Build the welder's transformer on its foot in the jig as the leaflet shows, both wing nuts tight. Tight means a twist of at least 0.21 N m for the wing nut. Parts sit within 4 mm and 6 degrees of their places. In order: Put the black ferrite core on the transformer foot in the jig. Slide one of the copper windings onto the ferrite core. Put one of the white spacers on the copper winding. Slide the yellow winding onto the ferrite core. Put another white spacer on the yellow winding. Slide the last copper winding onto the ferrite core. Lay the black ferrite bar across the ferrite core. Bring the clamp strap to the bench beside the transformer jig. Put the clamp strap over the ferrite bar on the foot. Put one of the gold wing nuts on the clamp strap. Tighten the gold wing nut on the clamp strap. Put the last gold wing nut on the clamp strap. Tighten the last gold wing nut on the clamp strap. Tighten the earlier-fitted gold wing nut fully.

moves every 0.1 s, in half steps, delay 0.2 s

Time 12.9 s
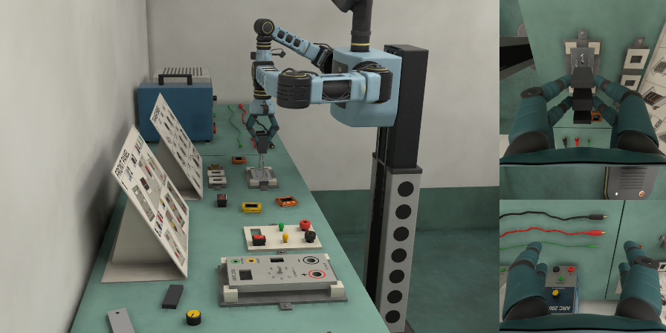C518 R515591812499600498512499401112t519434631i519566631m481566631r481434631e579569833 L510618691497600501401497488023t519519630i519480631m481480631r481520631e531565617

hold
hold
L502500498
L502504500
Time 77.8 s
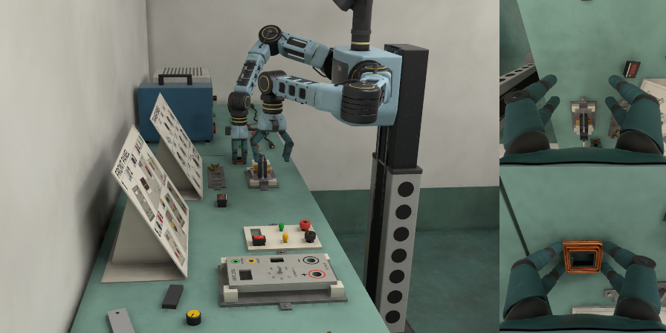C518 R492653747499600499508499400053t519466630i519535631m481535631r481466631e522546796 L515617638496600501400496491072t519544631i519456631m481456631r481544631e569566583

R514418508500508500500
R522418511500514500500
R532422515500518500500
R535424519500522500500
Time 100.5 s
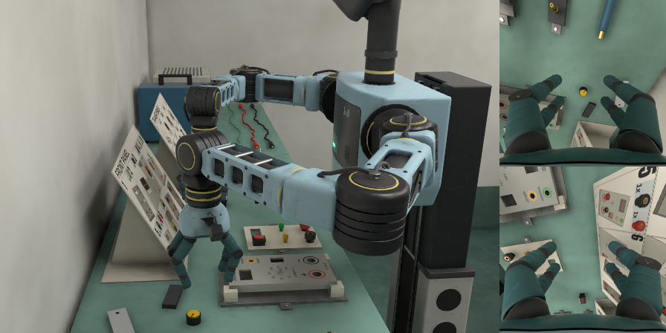C518 R473615552499600502400499504072t519456631i519544631m481544631r481456631e498563626 L481617460497600500405497468057t519537631i519463631m481463631r481537631e540566412

R493506460t500508500i500492500m500492500r500508500
R488510432t500505500i500493500m500493500r500507500
R483512415t500504500i500496500m500496500r500504500
R483514407500502500500t500505500i500495500m500495500r500505500
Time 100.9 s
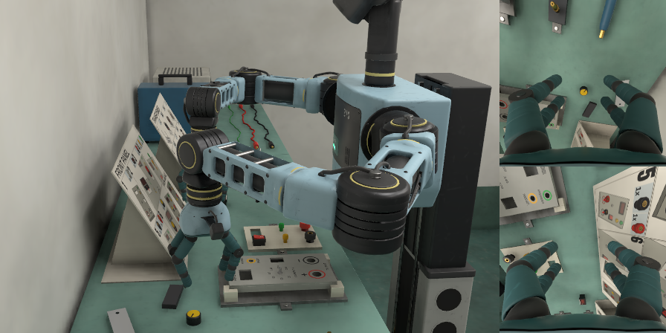C518 R473616549499600502400499505063t519461631i519540631m481540631r481460631e495564621 L481617461497600500405497467057t519537631i519463631m481463631r481537631e540567412

R483516405i500495500m500495500r500505500
R483514403t500505500i500495500m500495500r500505500
R483514403t500505499i500493499m500493499r500507499e483502403
R483514401t500501500i500499500m500499500r500501500
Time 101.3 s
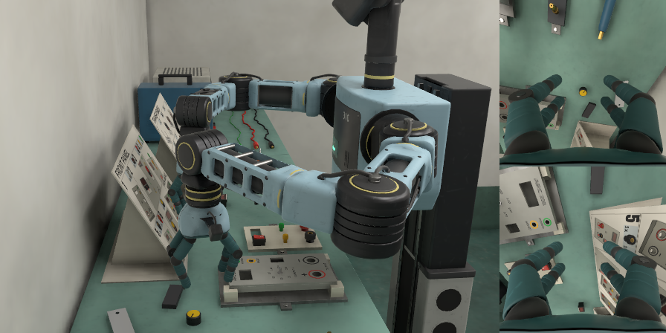C518 R469619530500600503400500505051t519467631i519534631m481534631r481466631e490566605 L481617460497600500405497467057t519537631i519463631m481463631r481537631e540567412

R481516401498502502500m500500501r500500501
R483518405t500499501i500501501m500501501r500499501
R483522411
R484538431
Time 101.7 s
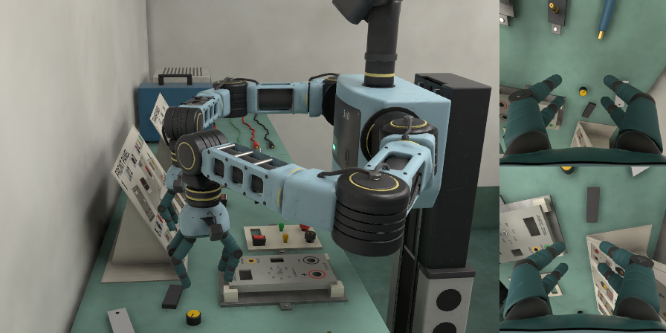C518 R465621513500600503400500506048t519468631i519532631m481532631r481468631e489566587 L481617460497600500405497467057t519537631i519463631m481463631r481537631e540566412

R483558453
R483578477
R484586491
R486576500e506530486
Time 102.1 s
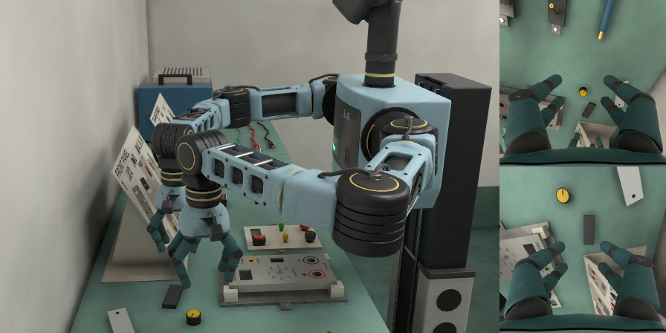C518 R463628504500600503400500506048t519468631i519532632m481532632r481468632e491571576 L481617460497600500405497467057t519537631i519463631m481463631r481537631e540566412

R490556502
R494530502
R498512502498500502500
hold
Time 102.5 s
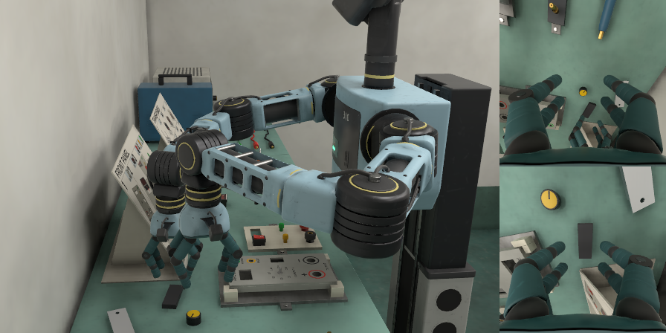C518 R460641503500600502400500506048t519468631i519532632m481532632r481468632e492575573 L481617460497600500405497468057t519537631i519463631m481463631r481537631e540567412

hold
hold
R502502504
R502506504
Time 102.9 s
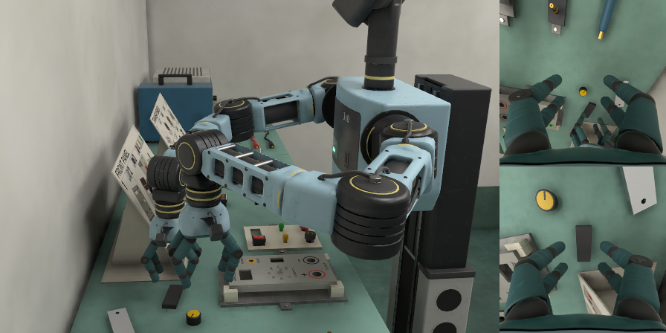C518 R460642503499600501400499506048t519468631i519532632m481532632r481468632e492575574 L481617460497600500405497467057t519537631i519463631m481463631r481537631e540567412

R502510504
R502512504
R502512504
R502512504
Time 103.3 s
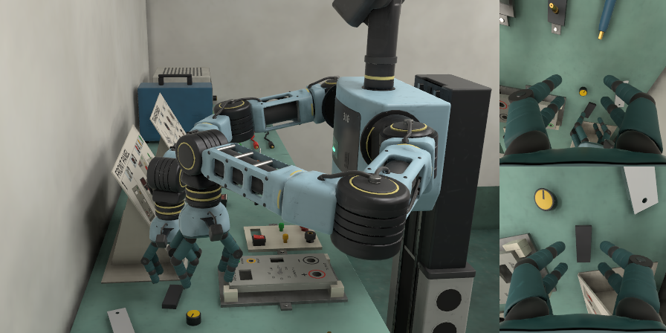C518 R460643503499600501400499506048t519468631i519532632m481532632r481468632e492576574 L481617460497600500405497467057t519537631i519463631m481463631r481537631e540567412

R502514504
R502514504
R502514502
R502512502
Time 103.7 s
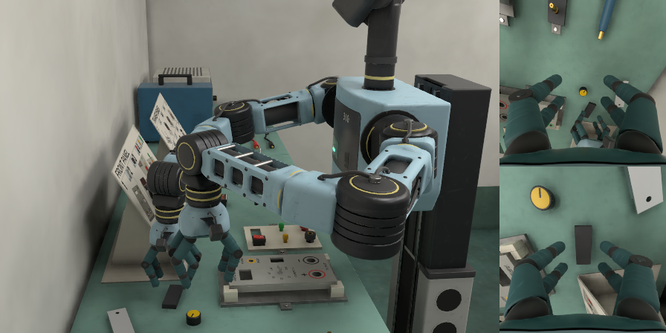C518 R460645503499600501400499506048t519468631i519532632m481532632r481468632e492577574 L481617460497600500405497467057t519537631i519463631m481463631r481537631e540567412

R502514502
R502514504
R502514504
R502512504
